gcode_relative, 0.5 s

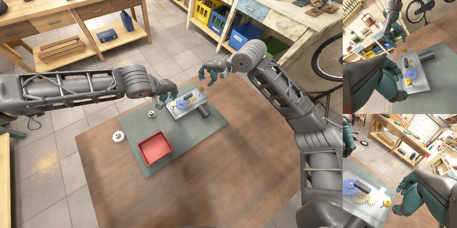R 596 -230 154, -1 1 -100, 91 43 0, 35, tips 15 22 124, 24 72 126, 6 73 125, -10 40 66. L 506 -33 155, -1 0 -100, -66 75 0, 35, tips 15 -22 124, 24 -72 126, 6 -72 126, -10 -40 66. Base. Head -8 64. Camera 222 -8 597, 44 -6 -90, -13 -99 0

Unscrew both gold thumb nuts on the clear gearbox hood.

T1 G91 G1 X-4.8 Y7.3 Z-20.6 A-0.4 B0.5 C-42.9 S37.0
T1 M100 (ring) 0.0 0.0 -1.1
T2 G91 G1 X6.8 Y-16.6 Z-19.0 A0.1 B0.1 C-40.7 S36.9
T2 M100 (ring) 0.0 0.0 -1.2
